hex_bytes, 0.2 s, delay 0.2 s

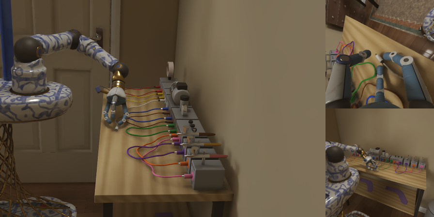R -168 623 1496, -3 64 -77, 2 77 64, 37, tips 0 -32 147, 16 9 146, -25 15 147. Base. Camera 660, 2 35 94, 100 -6 0

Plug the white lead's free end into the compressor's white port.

7FE7E87E98057D57DCB89800800800800800800800800800800800800
